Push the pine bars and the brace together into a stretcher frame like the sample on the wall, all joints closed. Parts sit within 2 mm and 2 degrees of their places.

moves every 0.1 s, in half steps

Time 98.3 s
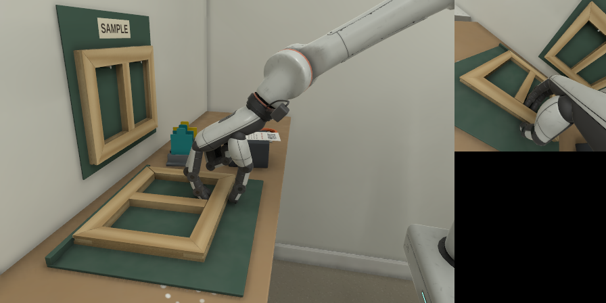C520 R497580405501600499402501519040t521536676i534596677m509598678r486561580l469559572e621470383

R502492502
R500482500r499499502l501500502
R500470502t500499501i500501501m501499500l502496504
R497464507500506500500r499497508l501498504
R494466511500516500500i500501500m501499499r500498505l501498508
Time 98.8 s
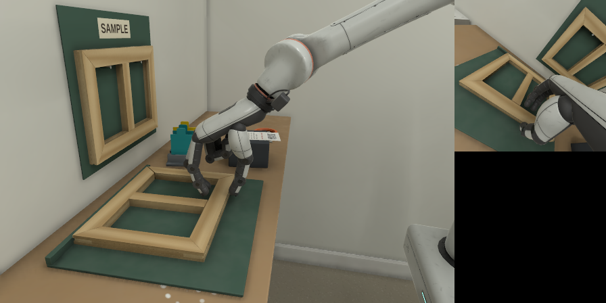C520 R497575406501600499402501520041t521535677i534597678m509598678r486559583l469556576e623470383

R487478517500528500500
R482492522500538500500r500500503l501499505
R479498527502544500500
R478500529502548502500r500500503l501500502
R474498532502552502500r500500503l500500502
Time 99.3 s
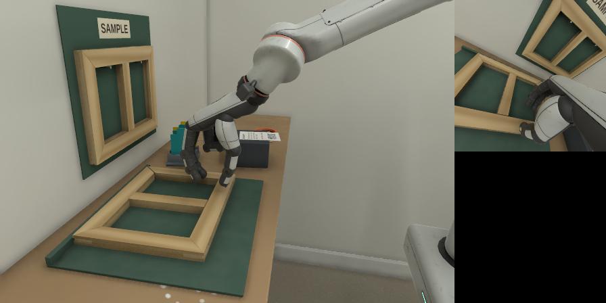C520 R493572411501600499413501549041t521535677i534597678m509597678r486558589l470555583e618470383

R471498537504558501500r500500503
R468498540504564501500r500500503l500500501
R466500540504568501500r500499502
R466500542504570499500
R468502542504568499500
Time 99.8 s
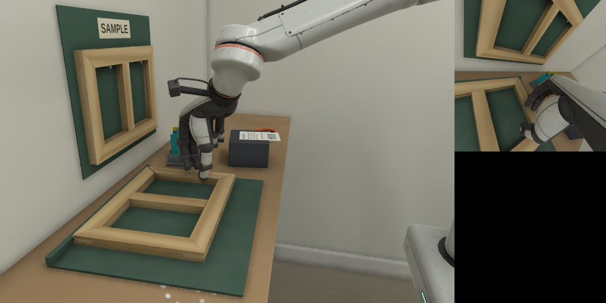C520 R484572423499600501461499592041t521535677i534597678m509597678r486557593l469555585e600475384

R468502540502568500500
R469502537502562498500
R471502535503556497500
R479508527502542498500
R489516515502526500500
